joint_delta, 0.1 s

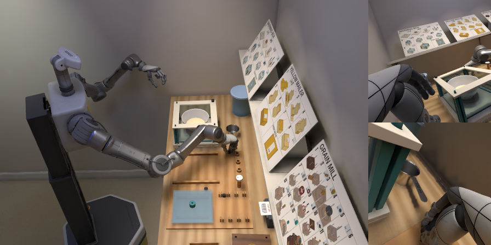R joints 46 33 -34 72 36 -59 24, 818 -275 32, 4 0 -100, 99 15 4, 9, tips 15 32 135, 25 58 136, 7 59 136, -11 44 63. L joints 16 43 7 127 72 -69 13, 589 265 236, 19 -52 -83, -81 40 -44, 40, tips 14 -23 134, 26 -79 135, 7 -79 135, -11 -43 71. Torso joints 771. Base. Camera 138 -1576 1432, 24 74 -63, 93 -35 -6

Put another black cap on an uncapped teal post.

R506515510541510464506491t502517495i498493497m499493497r500500498 L499500501501500500500501t500499500m500500500r500500500 B500500500
